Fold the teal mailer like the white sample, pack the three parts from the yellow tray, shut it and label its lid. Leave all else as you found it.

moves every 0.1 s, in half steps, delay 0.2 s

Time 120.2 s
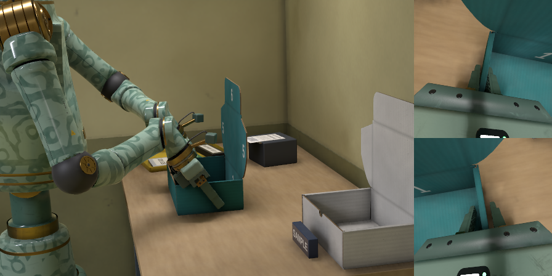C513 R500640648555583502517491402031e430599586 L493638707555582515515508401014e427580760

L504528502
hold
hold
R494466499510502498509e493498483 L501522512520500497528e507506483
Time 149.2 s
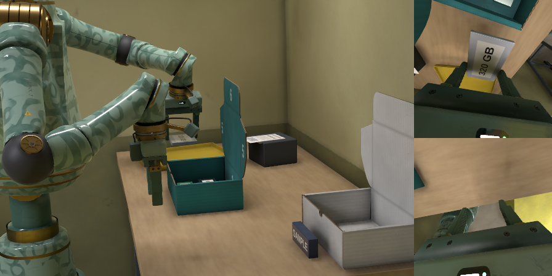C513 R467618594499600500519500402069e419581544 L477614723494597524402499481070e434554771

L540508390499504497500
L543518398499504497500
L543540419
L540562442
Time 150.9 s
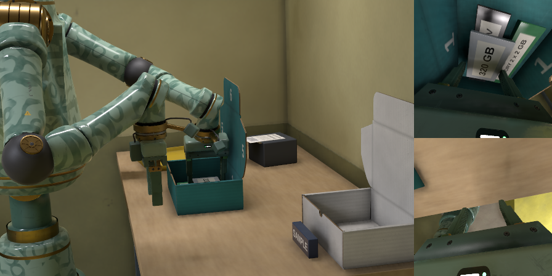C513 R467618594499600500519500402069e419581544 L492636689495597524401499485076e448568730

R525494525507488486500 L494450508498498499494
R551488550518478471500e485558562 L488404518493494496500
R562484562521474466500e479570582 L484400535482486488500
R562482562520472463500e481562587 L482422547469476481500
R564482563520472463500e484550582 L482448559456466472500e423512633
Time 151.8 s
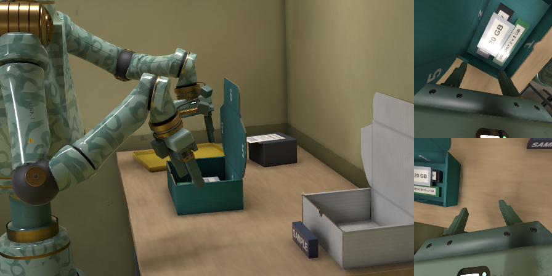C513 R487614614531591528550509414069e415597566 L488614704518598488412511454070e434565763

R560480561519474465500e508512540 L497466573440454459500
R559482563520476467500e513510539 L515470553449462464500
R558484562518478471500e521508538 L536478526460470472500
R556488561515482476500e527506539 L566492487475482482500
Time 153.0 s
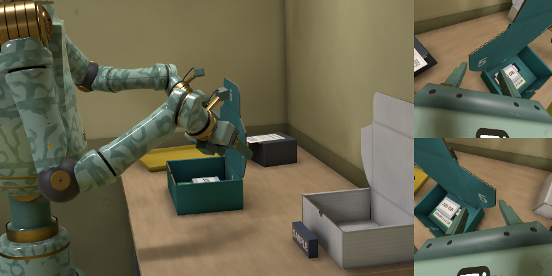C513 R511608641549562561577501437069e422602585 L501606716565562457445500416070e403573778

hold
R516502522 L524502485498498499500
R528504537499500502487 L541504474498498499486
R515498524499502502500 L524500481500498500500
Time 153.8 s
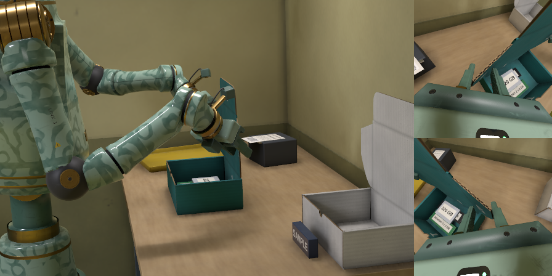C513 R513607645550563560576502435036e425602588 L504606713566562458447499415036e407576774

R496498498500506500497 L495500497500496500485
hold
hold
hold
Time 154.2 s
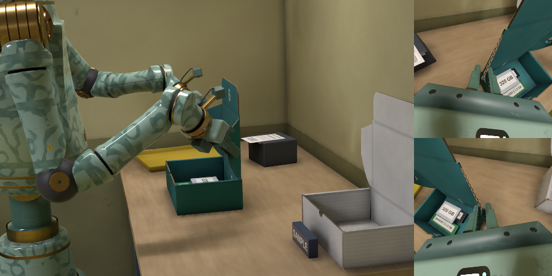C513 R510607644553563556572502430013e420603589 L501606712569562463453499412013e403578774

R498498499500506500500 L499500502500494500500
R490500506500528500500e462510550 L494502494502472501500
R480500512500548500507e433514587 L486500484502452501506
R470500523498540499500 L482500470501458498500
R471500530498520499500 L484498462499478497500
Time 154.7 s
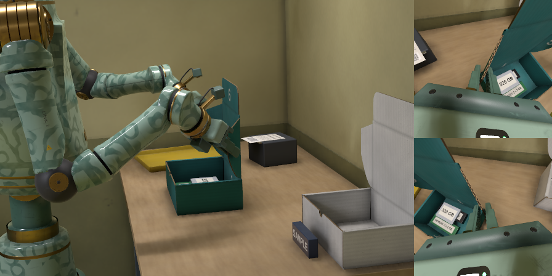C513 R509607645557563552566502425012e417604593 L501606712571562468459499409013e403580772

R480500525 L490500468
R491502518 L495500479
R494502511 L497500489
R500500504503494499540 L499498493498506499540
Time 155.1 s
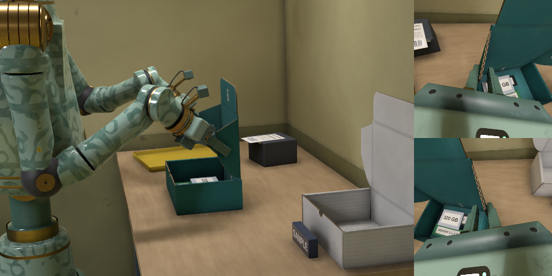C513 R504607649566563540551501414020e407605605 L498606706577562483478500402020e402589761

R515490497509470491500 L512490504494532490500
R530480486516446483540 L520482517490556481540
R525480486515450485538e556486394 L520482522490550481540
R515488492512464490500e536486436 L512488511491536486538
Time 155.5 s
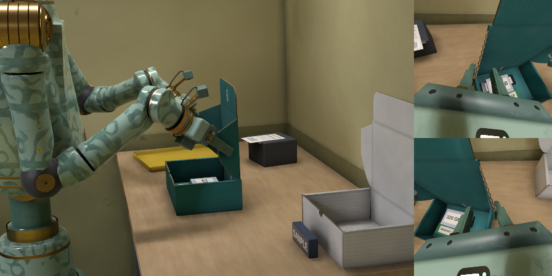C513 R505607650564560547558502419060e409605600 L498606706576559475469499405050e402587765

R506492501509472491500 L505494503494528490500
R506494501509474491500 L505494503496526491500e522448532
R506496501509474491500 L506496501496526491500
R508498502506474492500 L508498502496526491500
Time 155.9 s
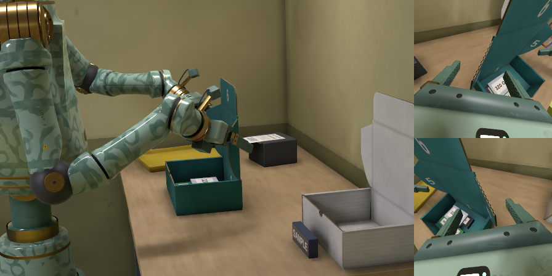C513 R509604649551550570580503439098e419602583 L501603708571549449442499418098e403574777

R506496501506476492500 L505498503496524491500
R504496500508476493500 L506496506496522491500
R506498510510468490500 L510498494495532488500e505540473
R509502525515450485500e562482510 L517500477491552482500
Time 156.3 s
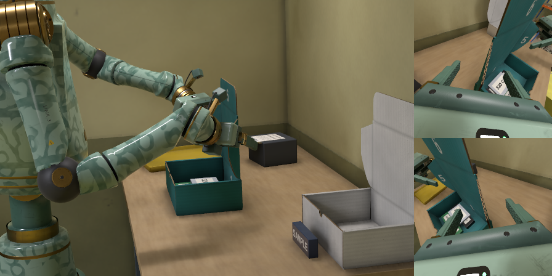C513 R510604649540543581590501455098e424600577 L503603708563543435428501430098e408563782

R512502538518436483500e586476530 L521500466487566477500
R504498540518442483500 L513496462485558476500
R479496534510468490500 L490494459491532486500
R458496532 L469496456497510496500
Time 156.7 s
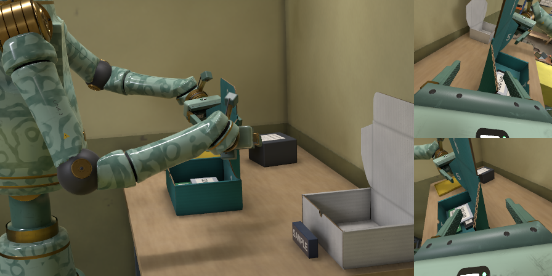C513 R512604653513531594599495488098e437596579 L506603705542532415410507458098e414574772

R453498538 L465498450
R463498544501500498500 L479500446501500498500
R476502550500500496500 L493502444501500494500
R473508542502500483500 L489508449502500483500
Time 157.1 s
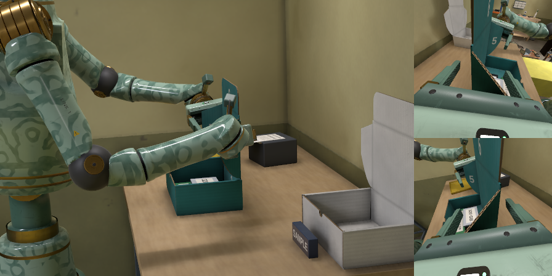C513 R506603661501526597599490501098e438596582 L502602696531526409405511471098e417577768

R460518520505502460500 L468518467507500461500
R450528501508502446500 L452526484509500444500
R453532495509502448500 L452530493506498446500
R463532494510504460500e430518526 L463530494501496460500
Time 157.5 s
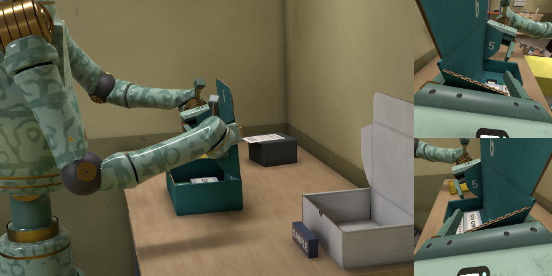C513 R499605669505523597597476501098e430600587 L499604686534523409408526472098e413582765

R474530493508504472500e447512524 L476528499499496472500
R481524492507502483500e464506517 L485524503502502479486
R486514493506502489500e476502507 L493524514513512475500
R487504477503506495500e472502492 L499522520518518475477
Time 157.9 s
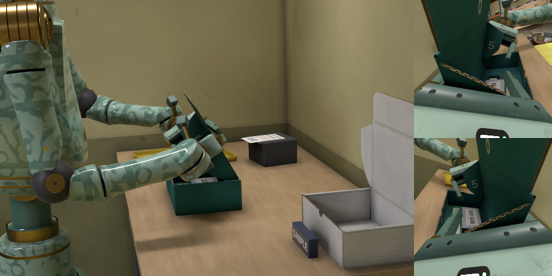C513 R491611667513514598585448496098e416604591 L491610685542513410421554471098e400591759

R489496440497512501500e459498467 L500512513510512485500
R488492403492518507500 L498506504505504496496
R491486380481524506500
R499478391471520512500
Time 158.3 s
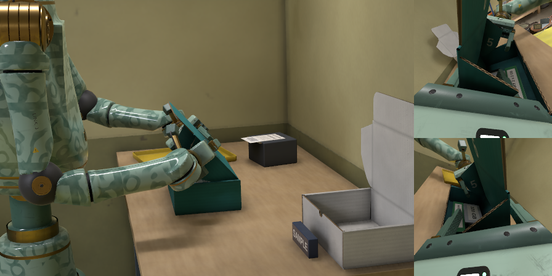C513 R489612661518512598583444492098e409605589 L490614688537515408428567482065e401592758

R509466437463504535500e544468404
R515456476461492556500
R517452489459488564500
R514450487456488562484
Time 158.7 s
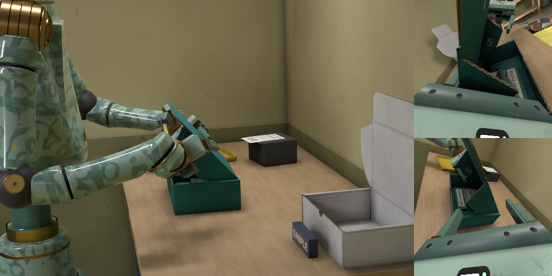C513 R488608641525534591588454493098e406600571 L490614688537515408428567482064e401592758

R510446490449490554500e660398458
R508446502443492540500e651400497
R508448523435492524500e649402534
R508456545434490513500e641404571
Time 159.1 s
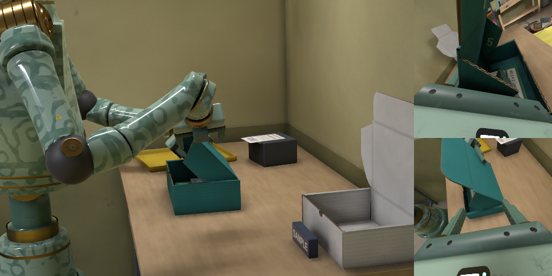C513 R491598638496567574600496509082e439582555 L490614688537515408428567482064e401592758

R505468571437488507500e628410609
R501482591443488506500
R495494604452490504500
R488500609460490504500
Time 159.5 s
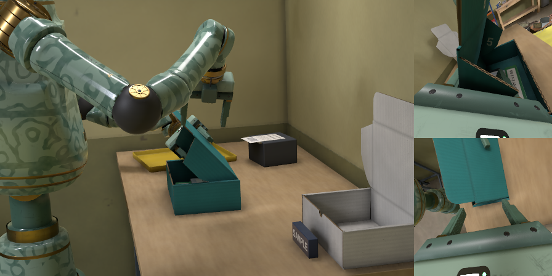C513 R493589647482592535598514513082e468562569 L490614688537515408428567482064e401592758

R482502611468492505500
R483502595476494503500e509466629
R489502555488496501500
hold
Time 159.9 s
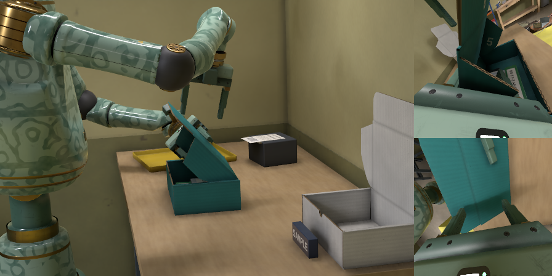C513 R491589669478597503597522514082e481548600 L490614688537516408428567483064e401592758

hold
hold
R499500502
hold
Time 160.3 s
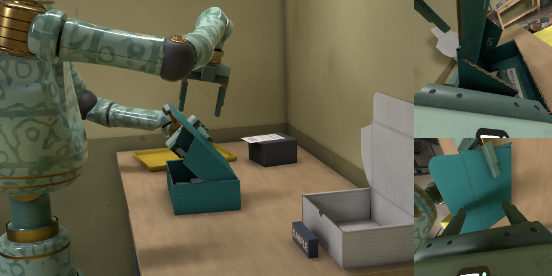C513 R490589676478597497596523515082e481546609 L490614688537515408428567483064e401592758

hold
R489512499500502500500
R476526499500504500500
R465538497500504500500
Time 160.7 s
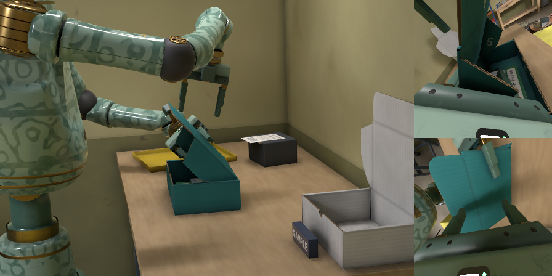C513 R490589676477597497596523515082e481547609 L490614688537515408428567483064e401592758

R459546496
R466554496501502498500
R480558496501500494500
R498554499501500485500e480548494
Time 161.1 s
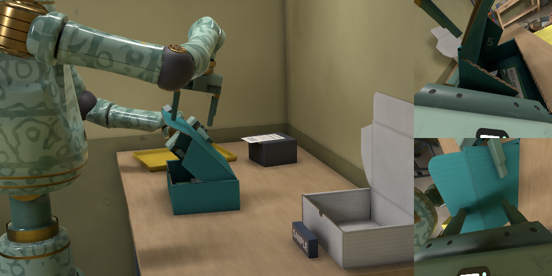C513 R484596676477597497597523513081e479552607 L489615688536515408429569483064e401592758

R512548502503500477500
R525542504502500488500
R532538503500500500500
R530528503500500504500
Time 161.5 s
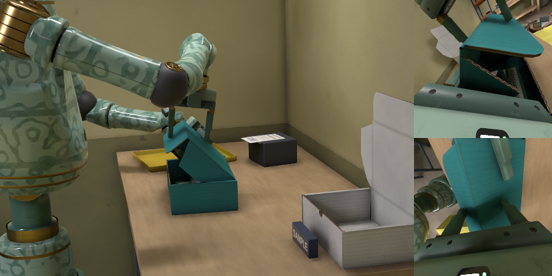C513 R482606676486599499598514513082e476560606 L490615688536515408429568483064e401592758

R524518501500500504500 L500498500501500498520
R513508500500500504500
R503506499498500508500 L496498507
R496506498499500506500 L479492543504500502500e479482536
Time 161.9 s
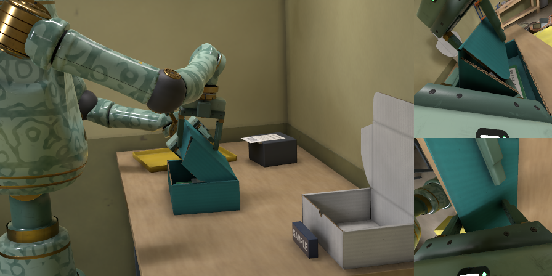C513 R488611676483598498598517513082e474563609 L490614688536515408428567483083e401592758

R495508497499500502500 L461484581505500503500e458468562
R492512498500500496500 L458482596512492504500e444458572
R488518496500500487500 L466478586520484504500e439450572
R485530494503500472500 L479456557528476506500e454430578
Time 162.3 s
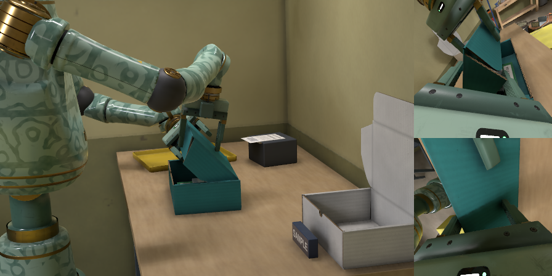C513 R488611676480598498597520513082e474563609 L486612697536518408428567484084e397588765

R482540495505500460500 L491434529525472509460e476416575
R482544495506500455500 L510444524494468524460e490444544
R485540494505500462503 L530472534459468539466e495488509
R484530496502500488500 L540492544441466548500
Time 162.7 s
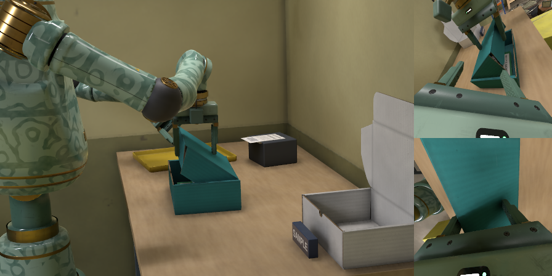C513 R486616676501600501599499513083e472568604 L481604710549535420427566484070e387574781

R481520497498500512507 L541494547435466549500
R480518496495500527500 L539494546438466549500
R483518498496500529506 L539494546438466549500
R488516498498500526500 L539494546439466547500e498526478
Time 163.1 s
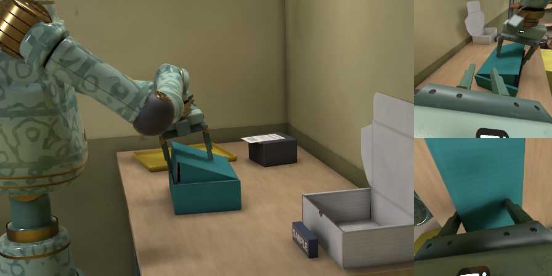C513 R482622675515599503598485513094e468573602 L488600718559524423420528448036e387574781

R492514498498500521500 L540496548439466547500e496532473
R494514499 L538498552439466547500e498526478
R496512500498500508500 L538500556438466549500e501516485
L538504565438466549500e505510491
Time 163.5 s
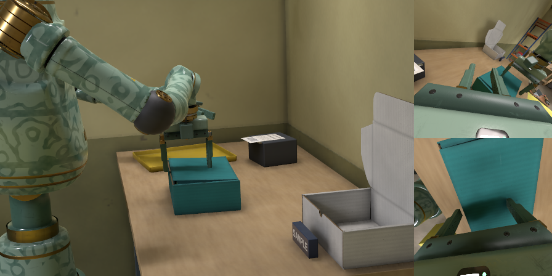C513 R480625675499600501599501513101e468573604 L496599728571513430435472429036e387578777

R496508500 L538510574440466550500e509500500
L537512581438464549500e511490508
L536514582439466547500e516482513
L530520579442468546500e519480515
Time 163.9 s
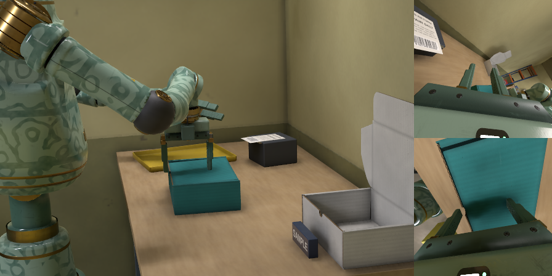C513 R480625675497600500599503513101e468573604 L504600742582512444471424442036e388580775

L522530573448470543500e517484511
L505550559461476531500e508502498
L490564544475484521500e499520484
L490546524487492511500e498520483
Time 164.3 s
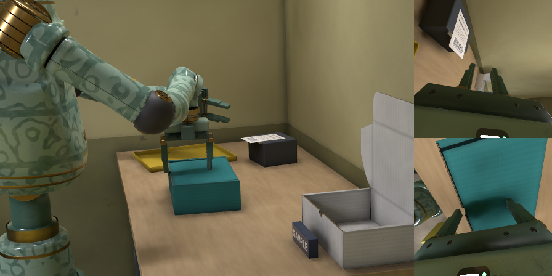C513 R480625675497600500599503513100e468573604 L511604759588519457511403478036e392577778

L495518509
hold
hold
hold
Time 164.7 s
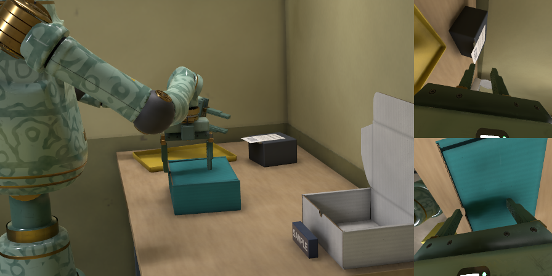C513 R480625675497600500599503513100e468573604 L509613765589523461522403491036e392580775

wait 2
R496490498501500507500 L521524491500502500500
R500472496501500507460 L540548480
R512466490502500505460 L552548471
R520472483500500504460 L550530474
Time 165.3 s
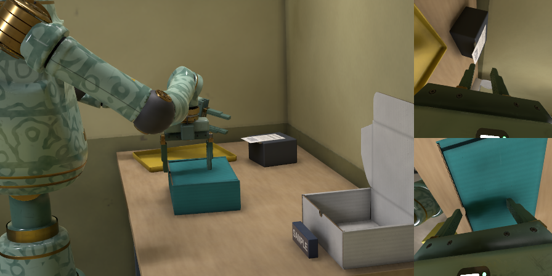C513 R480625675496600500599504513100e469573604 L511615764589523461521403491036e393581774

R527480478499500502460 L536514483
R534486475499500497469 L524508490500500500464
R537490472e503498481
R540492471 L503498499
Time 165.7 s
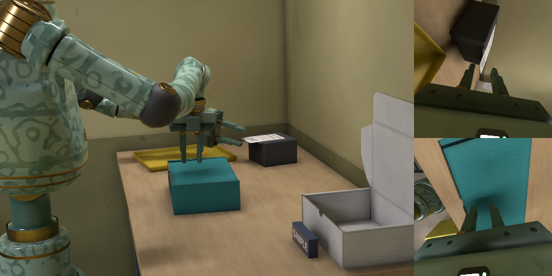C513 R484619672494600500599506513020e471569602 L521623759589523460521403491036e405585765

R540492471501500498500 L500492500
R540490471500502496500 L498482499
R538490471500502496500 L496462498
R535492473 L495442497
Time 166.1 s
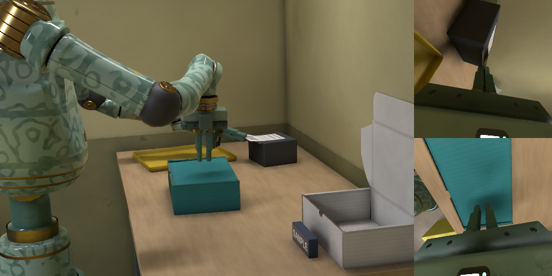C513 R492617666495600500599505513012e472568598 L522622759589523460521403492001e407586764

R522494484499500497500 L496426500
R507496495 L491424491e479452552
L474446455500504500500e470462543
R498500499 L456474413498508499500e464478529
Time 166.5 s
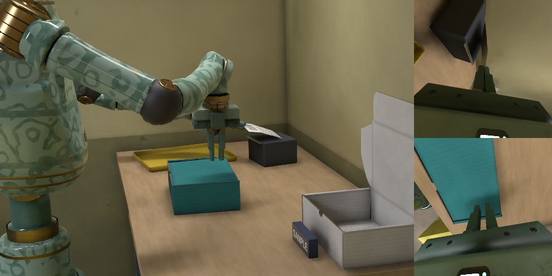C513 R500615661497600500599503512012e473566594 L522612758589523460521403491000e403581772

L447492390498508499500e467488519
L446492388498508499500e478482520
L445492390498510499500
L445492390498510499500
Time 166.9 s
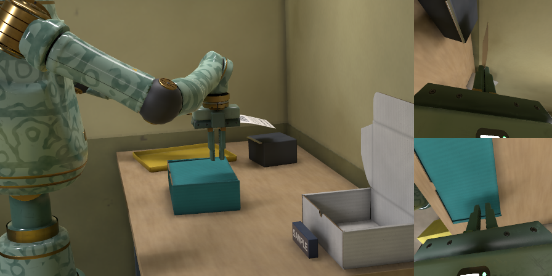C513 R500615661498600500599502512012e473566594 L514604743587523457521403490000e396574779

L445494390498510499500
L444500391498510499500e523486503
L444506391497510501500e522508489
L445510390497510501500
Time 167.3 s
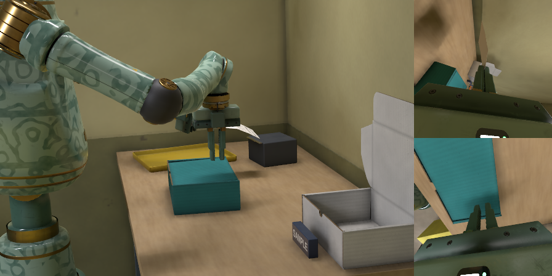C513 R500615661498600500599502512012e473566594 L503603720585522451520402490000e398567784

L445510390498508499500
L444512391498508499500
L444512391500510500500
L450510399500510500500
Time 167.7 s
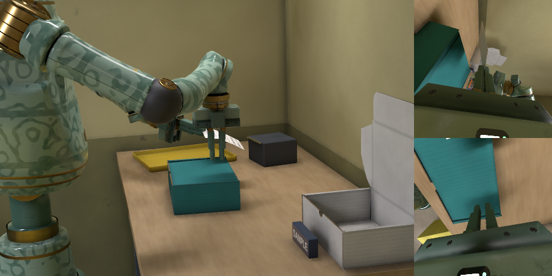C513 R500615661498600500599502512012e473566594 L491605697581521446519402490000e403570780

L467506435
hold
hold
hold
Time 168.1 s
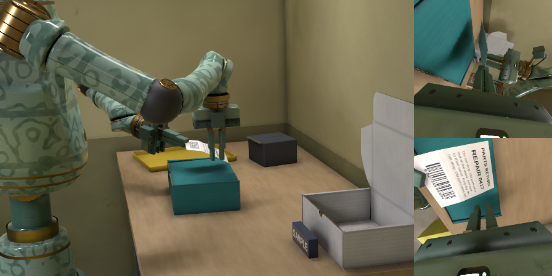C513 R500615661498600500599502512012e473566594 L481607677578521442518402490000e407578773

hold
hold
hold
hold
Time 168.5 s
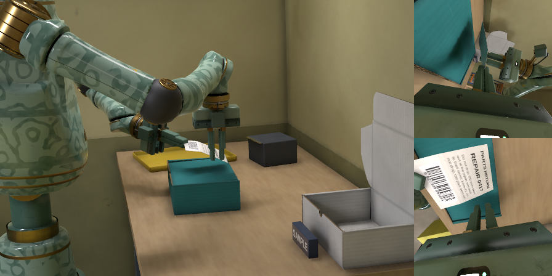C513 R500615661498600500599502512012e473566594 L481607677578521441518402490000e407578773

L499524497500502500500
R498502504 L498548495498504499500
R495514518 L492552494
R492526536500502500500 L486544497
